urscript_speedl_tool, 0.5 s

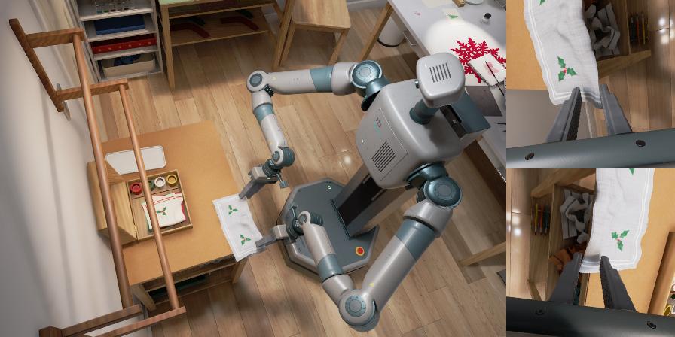R 149 1427 624, -46 84 -27, -80 -53 -28, 30. L 219 1427 422, -53 85 -8, 80 53 28, 30. Base. Camera 1448, 11 88 46, 99 -13 0

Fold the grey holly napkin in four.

speedl(in_tool([0.000, -0.002, -0.060, 0.00, 0.00, 0.00]), a=5) # right
rq_move(189) # right
speedl(in_tool([0.000, -0.001, -0.073, 0.00, 0.00, 0.00]), a=5) # left
rq_move(189) # left
set_base([0.000, 0.000, 0.000])
